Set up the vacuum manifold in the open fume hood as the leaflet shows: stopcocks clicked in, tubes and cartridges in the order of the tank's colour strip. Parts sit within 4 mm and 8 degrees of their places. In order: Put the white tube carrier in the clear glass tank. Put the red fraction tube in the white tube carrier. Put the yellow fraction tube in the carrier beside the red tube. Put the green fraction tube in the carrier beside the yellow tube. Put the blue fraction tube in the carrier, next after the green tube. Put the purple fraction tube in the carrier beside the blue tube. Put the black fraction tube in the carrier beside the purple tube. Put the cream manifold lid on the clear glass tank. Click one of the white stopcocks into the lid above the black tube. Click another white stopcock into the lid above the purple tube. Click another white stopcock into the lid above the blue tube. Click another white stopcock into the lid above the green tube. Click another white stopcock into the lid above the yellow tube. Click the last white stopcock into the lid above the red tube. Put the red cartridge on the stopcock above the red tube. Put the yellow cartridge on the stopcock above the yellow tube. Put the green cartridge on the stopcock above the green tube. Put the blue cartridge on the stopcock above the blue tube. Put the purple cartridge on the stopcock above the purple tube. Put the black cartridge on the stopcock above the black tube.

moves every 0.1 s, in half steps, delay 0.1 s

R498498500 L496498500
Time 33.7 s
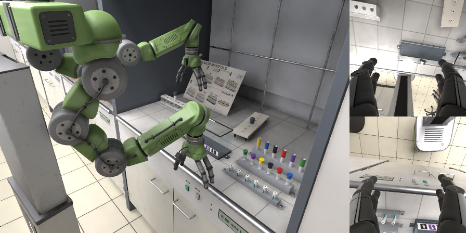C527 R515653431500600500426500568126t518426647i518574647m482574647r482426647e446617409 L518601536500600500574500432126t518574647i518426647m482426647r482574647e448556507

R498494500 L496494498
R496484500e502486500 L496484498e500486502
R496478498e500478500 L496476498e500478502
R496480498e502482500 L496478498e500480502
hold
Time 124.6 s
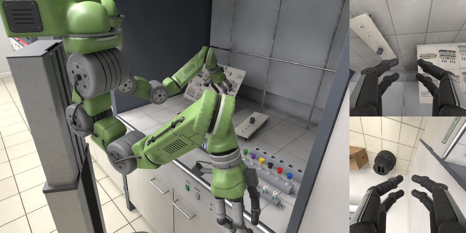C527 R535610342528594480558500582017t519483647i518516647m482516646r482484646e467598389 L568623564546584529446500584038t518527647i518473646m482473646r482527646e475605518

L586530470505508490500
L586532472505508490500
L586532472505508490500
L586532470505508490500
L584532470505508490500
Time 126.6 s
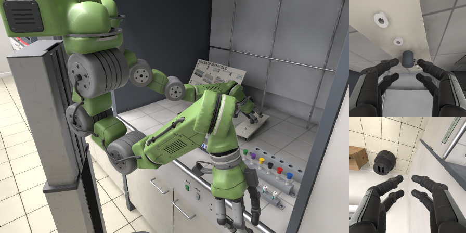C527 R535610342528594480558500582017t519483647i518516647m482516646r482484646e467598389 L608656550561574529457500590038t518527647i518473646m482473646r482527646e495599514

hold
L498498500
Lt500497500i500502500m500502500r500498500
Lt500491500i500508500m500508500r500492500
Lt500488500i500512500m500512500r500488500
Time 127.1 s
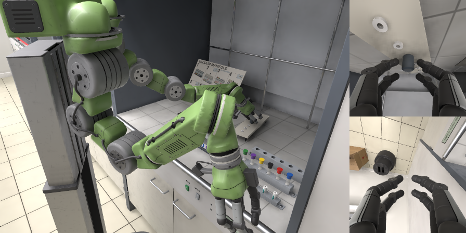C527 R535610342528594480558500582017t519483647i518516647m482516646r482484646e467598389 L608657550561574529457500590035t518525647i518474646m482474646r482526646e495599514

Lt500488500i500512500m500512500r500488500
Lt500499500i500502500m500502500r500498500
Lt500490495i500514494m500511495r500489495
Lt500480490i500529485m500523487r500477487
Lt500473485i500537478m500531481r500469481
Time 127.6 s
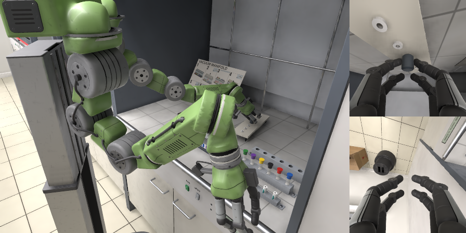C527 R535610342528594480558500582017t519483647i518516647m482516646r482484646e467598389 L608657550561574529457500590021t518518647i518481647m482489644r482511644e495599514

Lt500475487i500535480m500521487r500479487
Lt500473486i500538478m500522487r500478487
Li500538479r500478488
Lt500473487
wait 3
L496496500
L496494500
L496494500
hold
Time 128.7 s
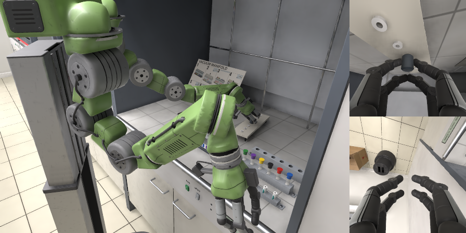C527 R535610342528594480558500582017t519483647i518516647m482516646r482484646e467598389 L608657550561574529457500590019t519517646i518482646m482495641r482505641e495599514

hold
L496492500
L496488500
L496478498
L496468498
